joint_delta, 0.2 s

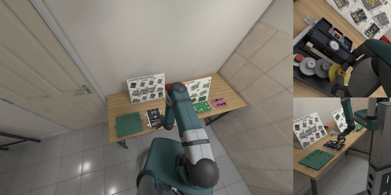R joints -27 77 122 -55 0, 387 187 33, -1 0 -100, 89 46 -1, 4, tips 18 33 106, 18 59 108, 7 45 62. Torso joints 936. Base. Head 20 56. Camera 6 198 1004, 52 19 -83, 35 -94 0

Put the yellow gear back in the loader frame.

R500508493499500496t501504498i501495498m500500500
